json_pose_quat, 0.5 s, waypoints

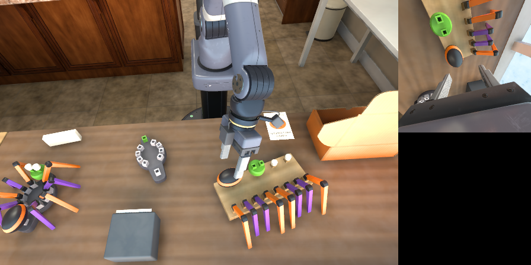R 594 -6 157, 34 -20 -92, 90 35 26, 68. Base. Camera 876 -65 687, -59 -3 -80, 4 100 -7
{"arm": {"position": [0.594, -0.006, 0.157], "rotation": [0.201, 0.569, 0.797, 0.018], "gripper": 0.068}, "base": [0.000, 0.000, 0.000]}

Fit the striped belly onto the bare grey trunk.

{"arm": {"position": [0.591, -0.006, 0.066], "rotation": [0.201, 0.572, 0.795, 0.016]}}
